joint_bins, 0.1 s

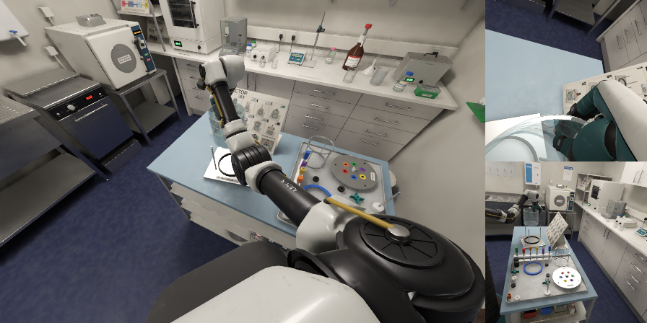R joints 59 -1 68 7 -100 -7, 642 -198 274, -17 1 -99, 97 20 -16, 0, tips 16 38 124, 21 51 126, 6 50 125, -11 44 120, -27 49 109. Torso joints 449. Base. Head -25 50. Camera 64 -35 688, 58 -27 -77, -42 -91 0

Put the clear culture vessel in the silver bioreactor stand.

128 129 127 131 128 123 0 128 128 128 128 128 128 128 128 128 128 128 128 128 128 128 128 128 128 128 128 128
